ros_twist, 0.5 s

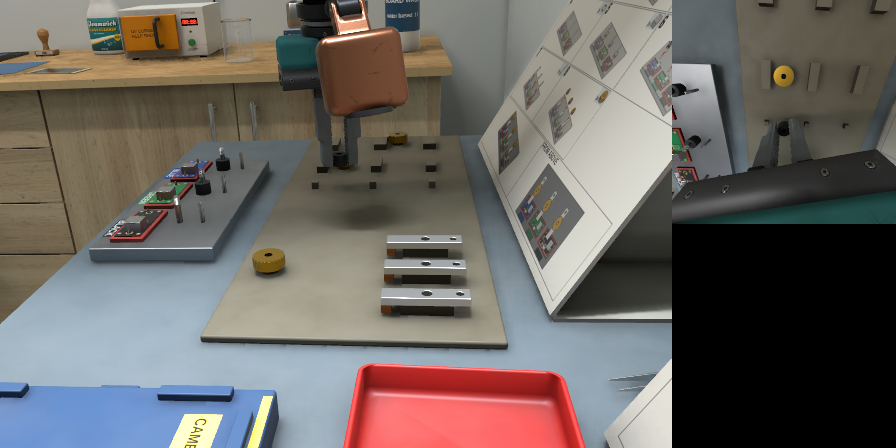R 855 13 44, 0 0 -100, 100 2 0, 15. Camera 769 -625 230, 11 92 -38, 99 -14 -5

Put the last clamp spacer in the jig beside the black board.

twist: {linear: {x: -0.220, y: -0.108, z: 0.031}, angular: {x: 0.01, y: -0.01, z: 1.41}}
gripper: {position: 0.011}
